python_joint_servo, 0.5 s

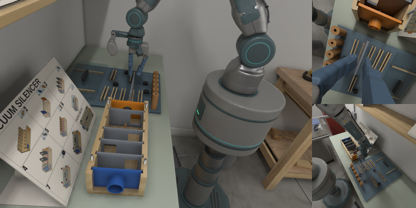R joints 3 31 117 1 31 74, 507 -26 165, 1 1 -100, 98 20 1, 18. Torso joints 320. Base. Camera 354 820 621, 2 -81 -58, -98 -12 14
arm.servo_j([0.058, 0.543, 2.047, 0.023, 0.543, 1.294])
arm.gripper.move(0.018)
torso.move(0.320)
base.move(0.000, 0.000, 0.000)

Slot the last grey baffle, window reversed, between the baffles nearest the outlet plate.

arm.servo_j([0.091, 0.614, 2.036, -0.009, 0.482, 1.364])
